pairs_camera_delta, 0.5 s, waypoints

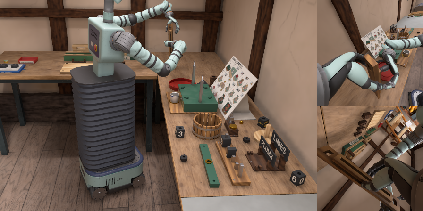R 87 -475 2260, 17 -40 90, -99 -10 14, 20, tips 12 21 105, 17 53 105, 3 54 104. L 94 -553 2231, -26 96 2, -91 -26 33, 61, tips 13 -2 105, 18 -76 105, 4 -76 105. Base. Camera 1689, 3 -88 -47

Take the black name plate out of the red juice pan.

R: position x=+0 y=+0 z=+0 grip=-15 thumb thumb_x=+2 thumb_y=+22 thumb_z=-7 index index_x=-1 index_y=-14 index_z=-5 middle middle_x=+0 middle_y=-4 middle_z=-2 | L: position x=+9 y=-25 z=+29 rotation rx=+0.5 ry=+0.8 rz=-0.4 grip=+1 thumb thumb_x=+0 thumb_y=+0 thumb_z=+0 index index_x=+0 index_y=-1 index_z=+0 middle middle_x=+0 middle_y=+0 middle_z=+0 | base forward=+0 left=+0 turn_left=+0.0
